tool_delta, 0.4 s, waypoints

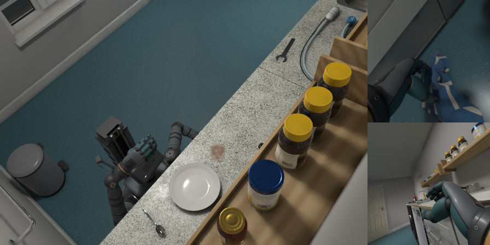R -317 1140 717, 45 13 88, 67 -70 -24, 40, tips 15 19 124, 21 74 126, 4 74 125, -13 76 122, -27 77 109. L -44 2087 1015, 1 100 -1, -50 1 87, 86, tips 15 4 125, 21 -97 126, 3 -97 125, -13 -97 121, -28 -98 106. Camera 2136, -11 82 56, 99 14 0

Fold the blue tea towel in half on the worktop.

R500500500t500500500i500500500r500500500l500500500 L500499528501500500500t500500500i500500500m500500500r500502500l501502501
